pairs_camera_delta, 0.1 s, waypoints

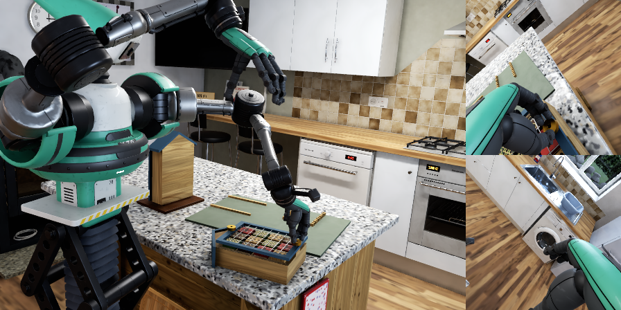R 43 -124 894, -5 97 23, 89 15 -43, 96, tips 15 -12 123, 21 106 124, 4 106 125, -13 107 122, -28 104 102. L 182 234 1229, -4 97 24, -62 16 -76, 13, tips 15 -32 124, 23 -62 126, 6 -58 123, -10 -41 66, -21 -39 59. Base. Camera 608, 5 -97 -23

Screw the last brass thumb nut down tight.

R: position x=+2 y=+1 z=+1 | L: position x=+0 y=+5 z=+1 rotation rx=-1.4 ry=+25.2 rz=+6.4 grip=+2 thumb thumb_x=-1 thumb_y=-1 thumb_z=+1 index index_x=+0 index_y=+0 index_z=+0 middle middle_x=+1 middle_y=-5 middle_z=+3 ring ring_x=+0 ring_y=+0 ring_z=+0 little little_x=+0 little_y=+0 little_z=+0 | base forward=+0 left=+0 turn_left=+0.0
